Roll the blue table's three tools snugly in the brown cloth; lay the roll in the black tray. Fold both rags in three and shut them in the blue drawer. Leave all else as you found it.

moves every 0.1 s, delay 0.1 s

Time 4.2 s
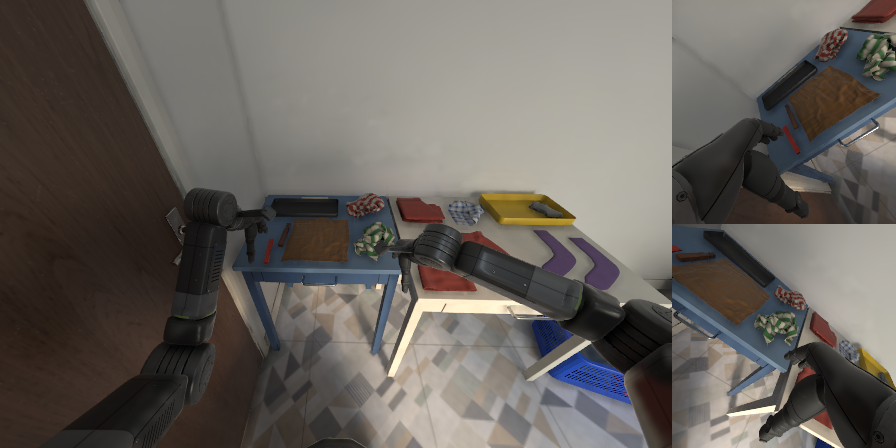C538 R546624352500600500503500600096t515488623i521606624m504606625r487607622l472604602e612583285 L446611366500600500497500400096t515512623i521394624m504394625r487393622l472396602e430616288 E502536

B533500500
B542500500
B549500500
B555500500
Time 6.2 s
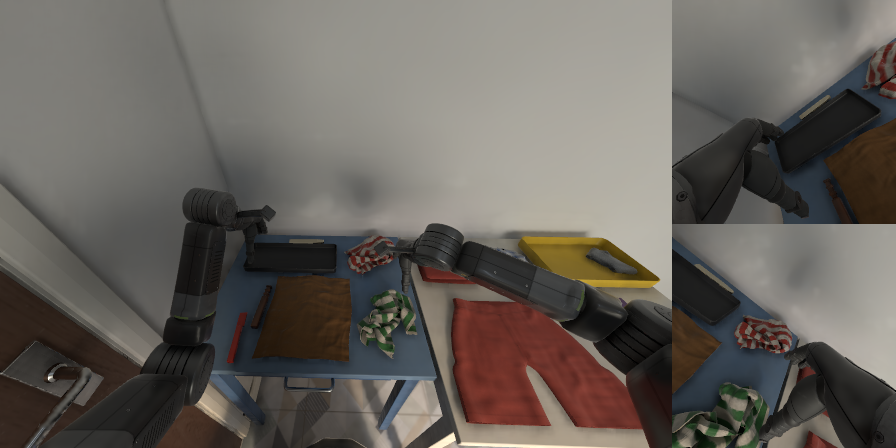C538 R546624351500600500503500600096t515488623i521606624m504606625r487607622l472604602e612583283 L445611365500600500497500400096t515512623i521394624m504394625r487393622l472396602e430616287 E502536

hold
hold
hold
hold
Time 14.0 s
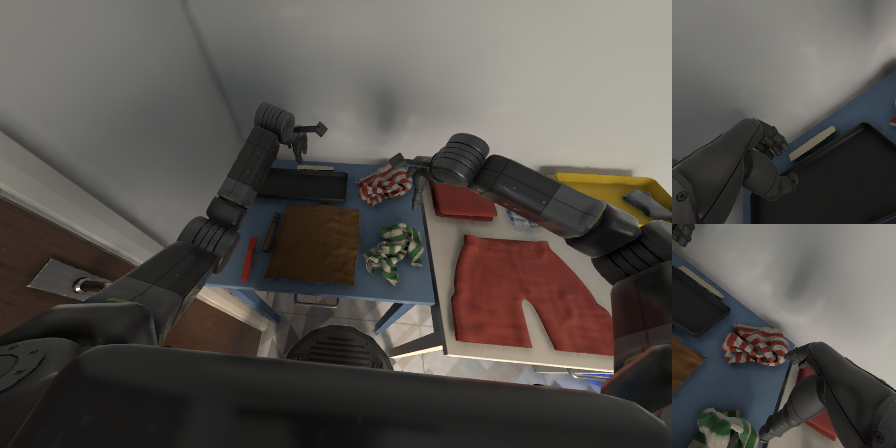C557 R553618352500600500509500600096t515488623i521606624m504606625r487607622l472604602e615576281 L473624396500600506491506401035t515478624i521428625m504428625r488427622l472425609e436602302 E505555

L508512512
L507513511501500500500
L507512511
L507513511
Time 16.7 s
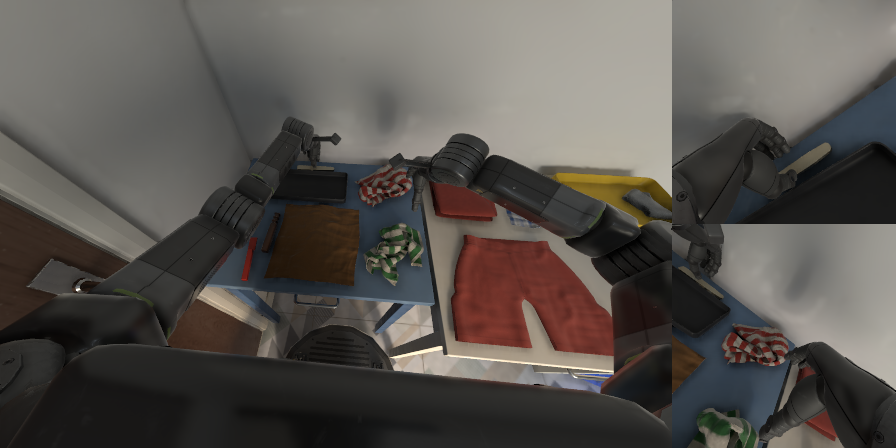C557 R553618352500600500509500600096t515488623i521606624m504606625r487607622l472604602e615576280 L482643411501600504490504401028t515474624i521431625m504430625r488429622l472427609e450590311 E505555

L500508500
hold
L499501499
hold
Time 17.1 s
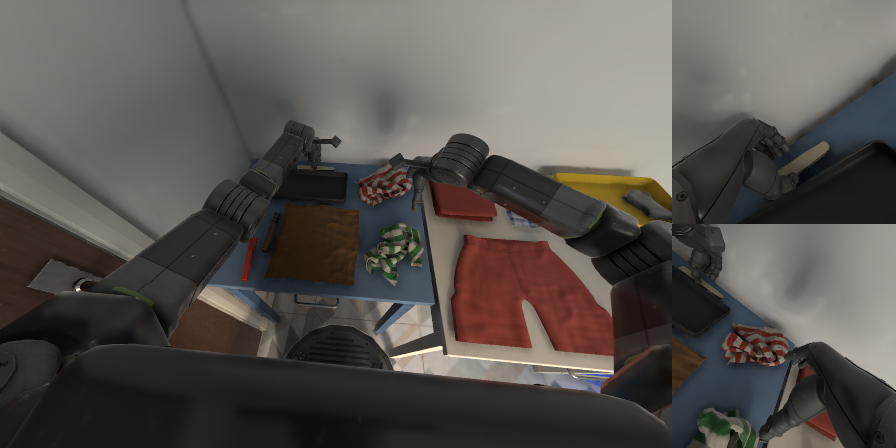C557 R553618352500600500509500600096t515488623i521606624m504606625r487607622l472604602e615576280 L482646412501600503490503401032t515477625i521430625m504430625r488429622l472427609e453587312 E505555

hold
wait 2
L499500498
L499502498
L499503498
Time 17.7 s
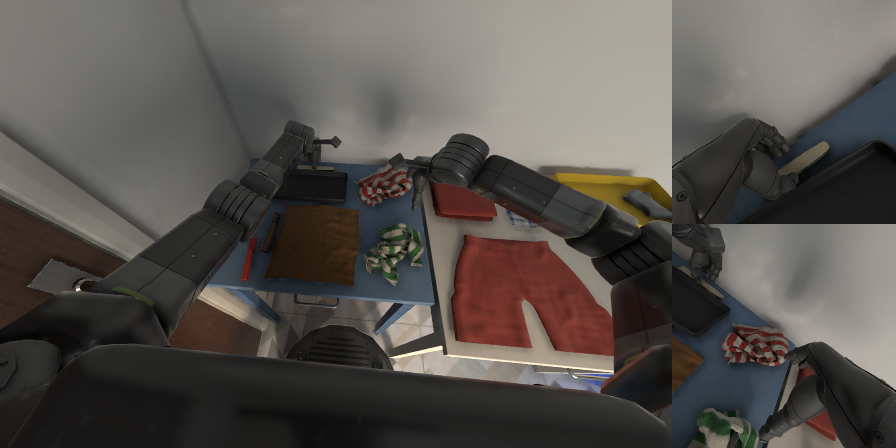C557 R553618352500600500509500600096t515488623i521606624m504606625r487607622l472604602e615576280 L482646412500600503490503401032t515477625i521430625m504430625r488429622l472427609e454587312 E505555

L499503499
L499502499
L499503498
L500502498
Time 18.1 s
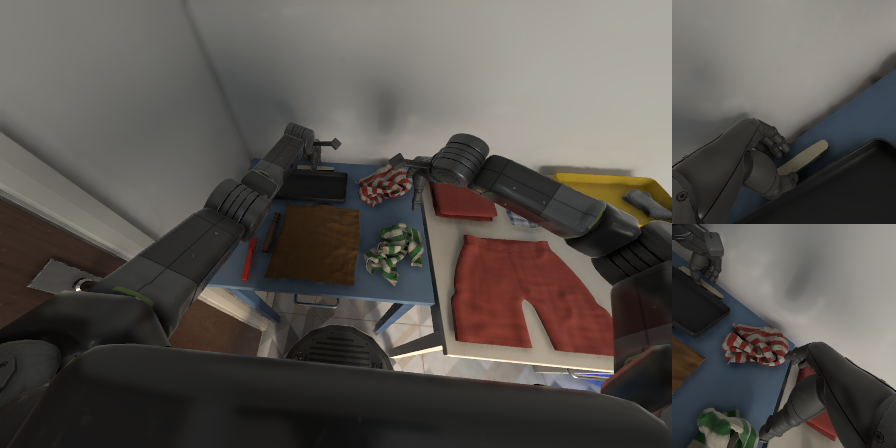C557 R553618352500600500509500600096t515488623i521606624m504606625r487607622l472604602e615576280 L482648412500600503490503401031t515476625i521430625m504430625r488429622l472427609e454587312 E505555

L499503498
L499502499t500501499
L499503498
L499504498t499502500
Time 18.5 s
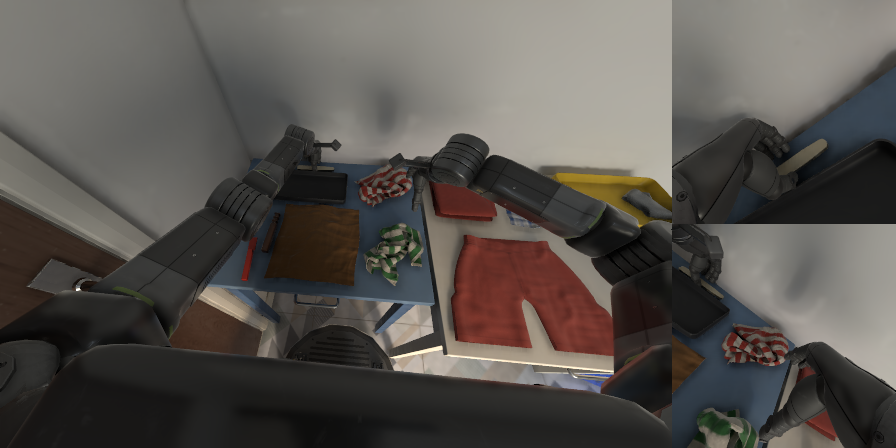C557 R553618352500600500509500600096t515488623i521606624m504606625r487607622l472604602e615576281 L482649412500600503490503401031t515475624i521430625m504430625r488429622l472427609e455586312 E505555

L499499499
L499496499
L499496499t500502500
Lt501500500
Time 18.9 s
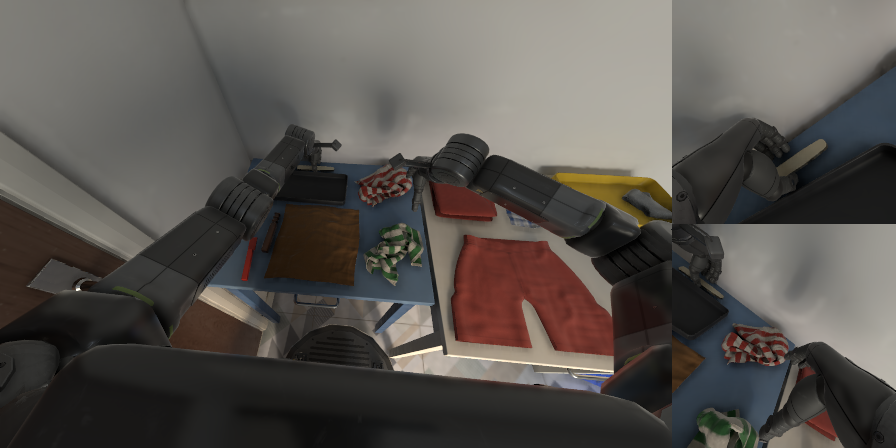C557 R553618352500600500509500600096t515488623i521606624m504606625r487607622l472604602e615576280 L482649412500600503490503401033t515477624i521430625m504430625r488429622l472427609e455586312 E505555

Lt500499500
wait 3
L499499498
L499500498
hold
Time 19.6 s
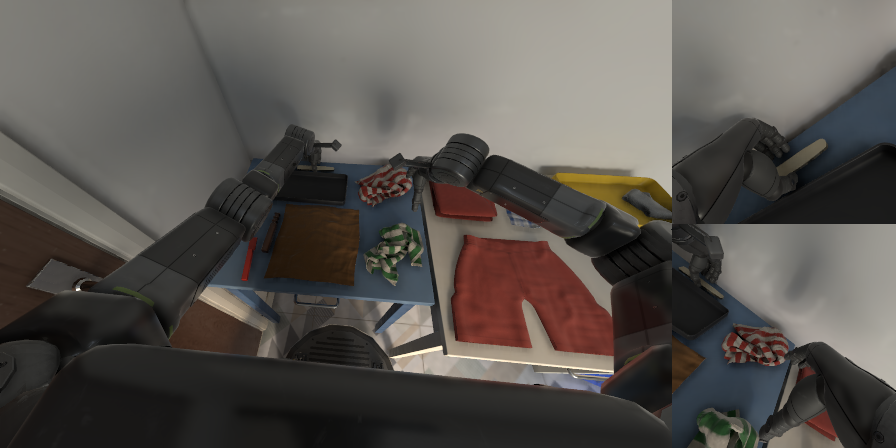C557 R553618352500600500509500600096t515488623i521606624m504606625r487607622l472604602e615576280 L482649411500600503490503401032t515477624i521430625m504430625r488429622l472427609e455586312 E505555

L499500499
hold
hold
L499500499t500499500i500501500m500502500r500502500l500502500
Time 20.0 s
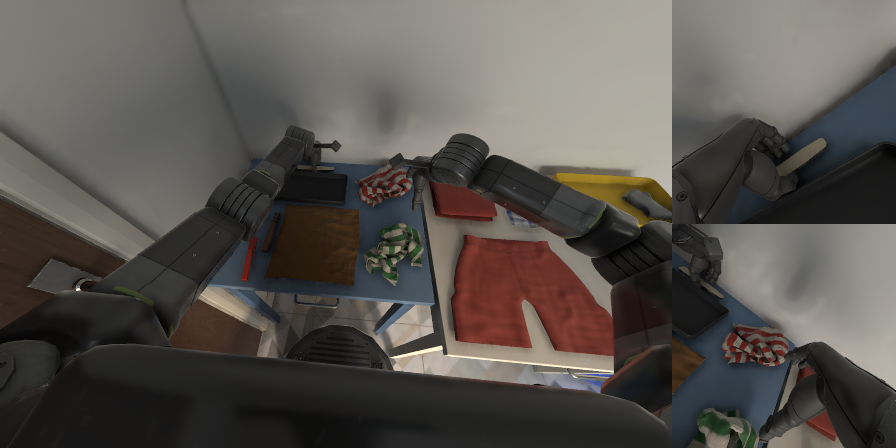C557 R553618352500600500509500600096t515488623i521606624m504606625r487607622l472604602e615576280 L482649412500600503490503401032t515477624i521430625m504430625r488429622l472427609e455586312 E505555

Lt500496500i500504500m500505500r500505500l500505500
Lr500505500l500505500
Lt500495500i500504500m500505500r500505500l500505500
Lt500496500i500504500m500505500r500505500l500505500
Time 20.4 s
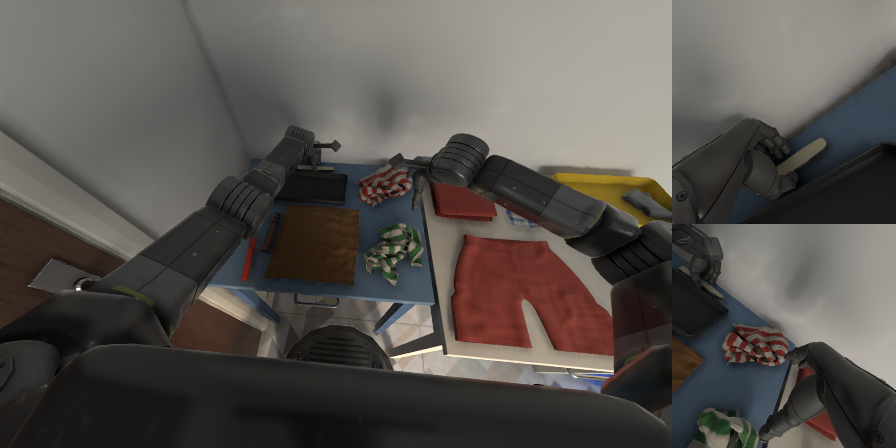C557 R553618353500600500509500600096t515488623i521606624m504606625r487607622l472604602e615576281 L482649412500600503490503401026t515475624i521434625m504434625r488434622l472432609e456585313 E505555

Lt500495500i500504500m500505500r500505500l500505500
Lt500495500i500504500m500505500r500505500l500505500
L499499498t500494500i500504500m500505500r500505500l500505500
Lt500499500i500505500m500499500r500505500l500505500
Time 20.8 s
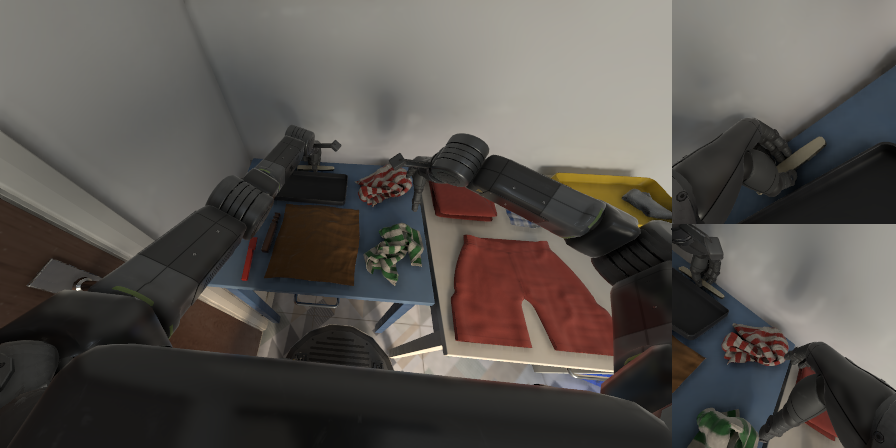C557 R553618353500600500509500600096t515488623i521606624m504606625r487607622l472604602e615576281 L482649412500600503490503401019t515472625i521438625m504439626r488440622l472438609e456585313 E505555

Lt501494498i500502499m500502499
Lt501488496i500504498m500503498
Lt502482495i500506497m500505498r500502499
Lt501484496r500503499
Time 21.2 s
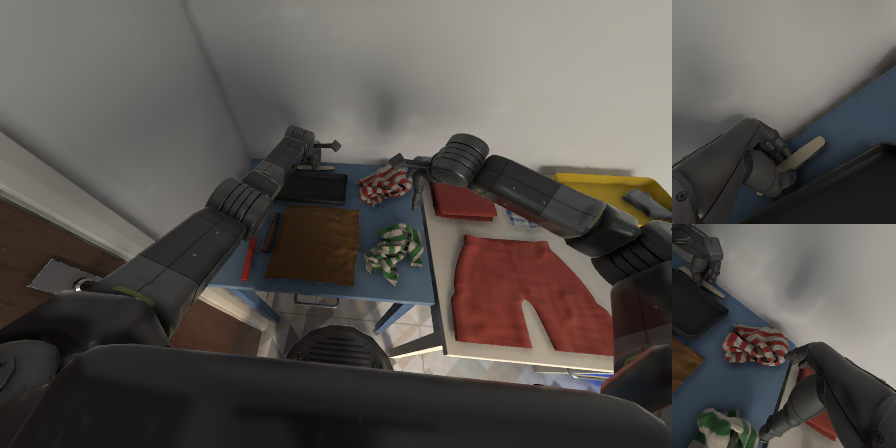C557 R553618352500600500509500600096t515488623i521606624m504606625r487607622l472604602e615576281 L482649412500600503490503401017t515471624i521439625m504440625r488443622l472442609e455586312 E505555

L499500499i499507498
hold
hold
hold
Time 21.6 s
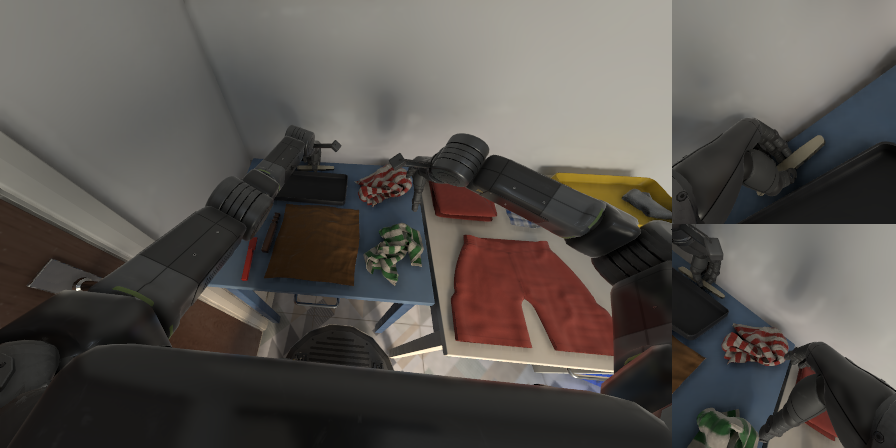C557 R553618353500600500509500600096t515488623i521606624m504606625r487607622l472604602e615576281 L482649412500600503490503401016t515470624i520438625m504440625r487443622l472442609e455586313 E505555

L499499499
hold
hold
hold
L499499498
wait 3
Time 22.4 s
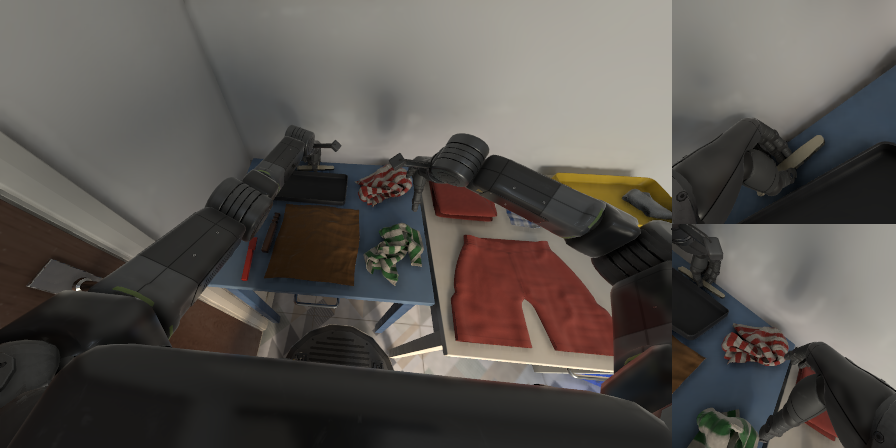C557 R553618352500600500509500600096t515488623i521606624m504606625r487607622l472604602e615576281 L482649412500600503490503401016t515470624i520438625m504440625r487443622l472442609e455586312 E505555

L499494498
L499490498t499486496
L499486498
L499486498
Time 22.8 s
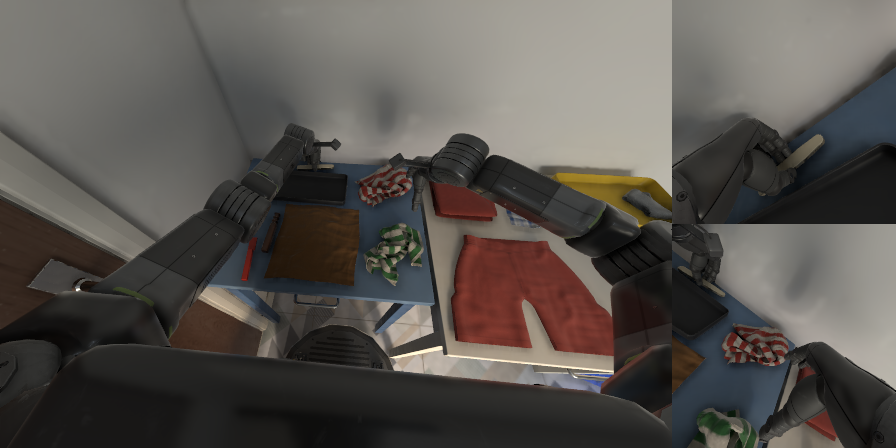C557 R553618352500600500509500600096t515488623i521606624m504606625r487607622l472604602e615576280 L482647411500600503490503401016t515470624i520438625m504439626r487445621l472442609e454587312 E505555

L499485498
L499484498
L497474496501500500500
L495463494503500499500
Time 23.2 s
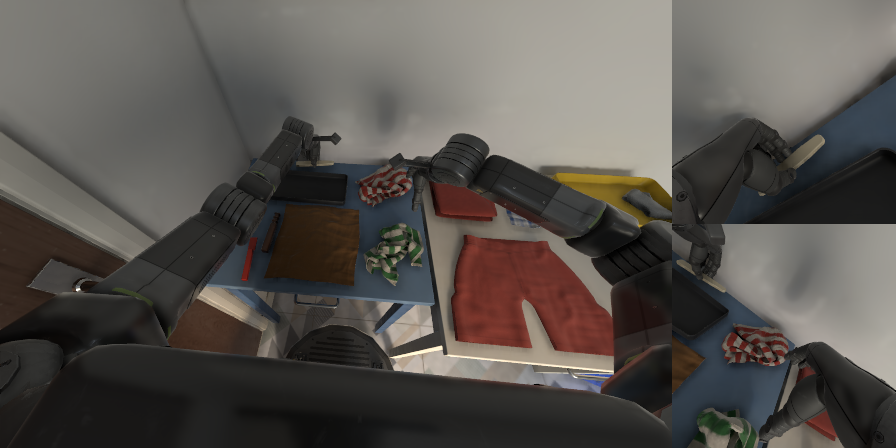C557 R553618352500600500509500600096t515488623i521606624m504606625r487607622l472604602e615576280 L481642411500600503490503401016t515470624i520438625m504439626r487445621l472442609e452589311 E505555

L493456493504499499500
L493455492504499499500
L493455493503499500500
L493455492503500500500
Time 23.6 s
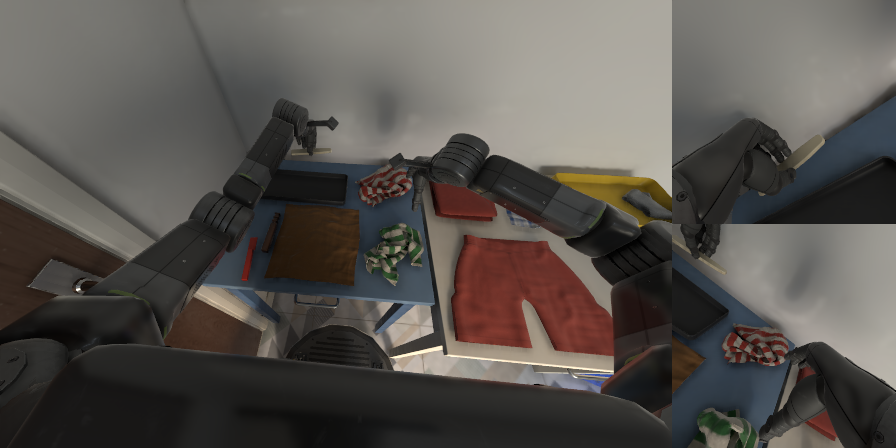C557 R553618352500600500509500600096t515488623i521606624m504606625r487607622l472604602e615576280 L479625409501600509491509401016t515470624i520438625m504439626r487445621l472442609e445593310 E505555

L494455493504500500500
L494454493504500499500
L493452495503499500500
L493450496502500500500
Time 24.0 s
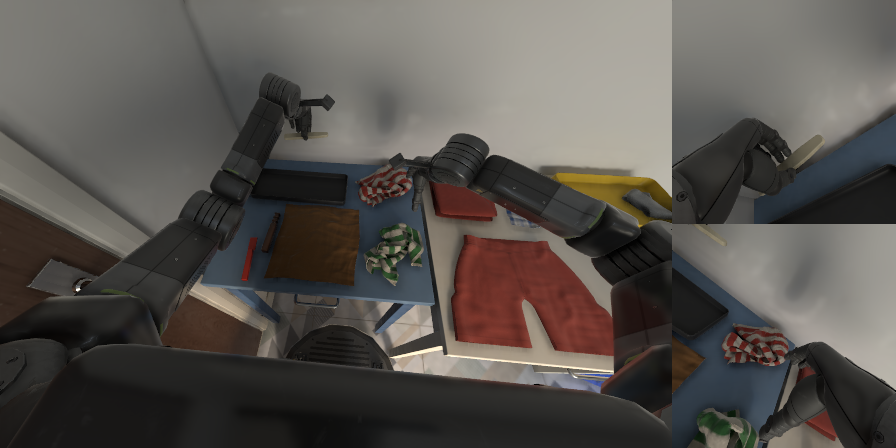C557 R553618352500600500509500600096t515488623i521606624m504606625r487607622l472604602e615576280 L477608407502599514491514401016t515470624i520438625m504439626r487445621l472442609e441592310 E505555

L493448497502500500500
L493448498502500499500
L492448498503500500500e495476510
L493448498503500500500e495474510
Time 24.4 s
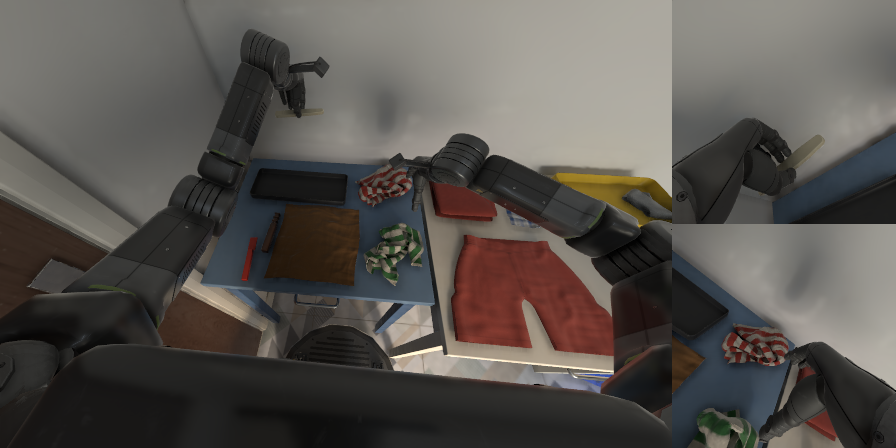C557 R553618352500600500509500600096t515488623i521606624m504606625r487607622l472604602e615576280 L474588406502599517492517402016t515470624i520438625m504439626r487445621l472442609e439585313 E505555

L493449497503500500500
L493447497
L493448497502500500500
L493447497503500500500
